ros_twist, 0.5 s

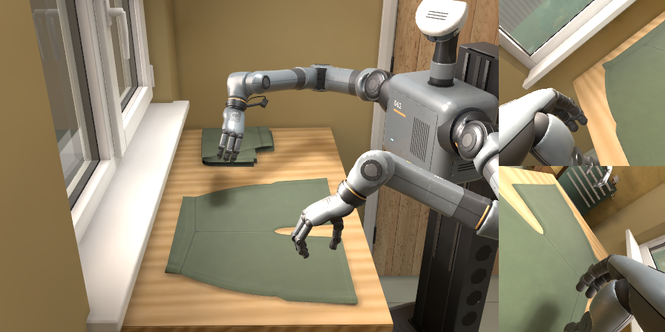R 559 -303 160, 26 -9 -96, 32 95 -1, 48, tips 17 15 124, 26 78 125, 6 79 125, -16 80 121. L 526 262 180, 0 0 -100, -96 27 0, 49, tips 17 -14 123, 27 -80 125, 6 -80 125, -16 -80 121. Base. Camera 981 1159 880, -28 -85 -45, -95 32 -2

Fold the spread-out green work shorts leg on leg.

right_twist: {linear: {x: 0.033, y: -0.007, z: -0.026}, angular: {x: 0.02, y: 0.06, z: 0.02}}
right_gripper: {position: 0.050}
right_thumb: {thumb_x: 0.000, thumb_y: 0.000, thumb_z: 0.000}
right_index: {index_x: 0.000, index_y: 0.000, index_z: 0.000}
right_middle: {middle_x: 0.000, middle_y: 0.004, middle_z: 0.000}
right_ring: {ring_x: 0.000, ring_y: 0.000, ring_z: 0.000}
left_twist: {linear: {x: -0.041, y: -0.143, z: -0.047}, angular: {x: 0.00, y: 0.00, z: -0.38}}
left_gripper: {position: 0.050}
left_thumb: {thumb_x: 0.000, thumb_y: 0.000, thumb_z: 0.000}
left_index: {index_x: 0.000, index_y: 0.000, index_z: 0.000}
left_middle: {middle_x: 0.000, middle_y: 0.000, middle_z: 0.000}
left_ring: {ring_x: 0.000, ring_y: 0.000, ring_z: 0.000}
cmd_vel: {linear: {x: 0.000, y: 0.000}, angular: {z: 0.000}}
